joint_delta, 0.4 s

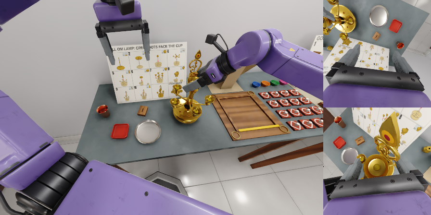R joints 120 36 82 98 108 68 -36, 502 14 213, 15 62 -77, 97 -24 0, 94. L joints 162 40 55 93 89 136 -156, 400 214 334, 0 0 -100, -53 85 0, 94. Torso joints 607. Base. Head 18 52. Camera 122 23 496, 59 19 -79, 31 -95 0

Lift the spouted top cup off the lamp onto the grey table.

R499500500499500500500471 E501499
